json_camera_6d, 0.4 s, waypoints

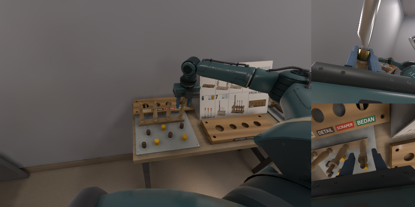R 138 7 648, -1 74 67, 99 -9 11, 44. L -439 -20 49, 56 -75 36, 81 38 -45, 26. Base. Head -25 42. Camera 524, 0 -74 -67
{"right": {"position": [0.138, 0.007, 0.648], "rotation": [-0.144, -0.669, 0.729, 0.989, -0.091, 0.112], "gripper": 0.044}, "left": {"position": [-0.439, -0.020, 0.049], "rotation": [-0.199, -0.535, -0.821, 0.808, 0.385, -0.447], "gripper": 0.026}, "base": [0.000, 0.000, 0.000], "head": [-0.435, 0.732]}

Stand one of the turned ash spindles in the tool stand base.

{"right": {"position": [0.138, 0.007, 0.648], "rotation": [-0.144, -0.668, 0.730, 0.990, -0.090, 0.112], "gripper": 0.000}, "left": {"position": [-0.439, -0.021, 0.048], "rotation": [-0.197, -0.538, -0.820, 0.806, 0.387, -0.448], "gripper": 0.000}, "base": [0.000, 0.000, 0.000], "head": [-0.434, 0.732]}
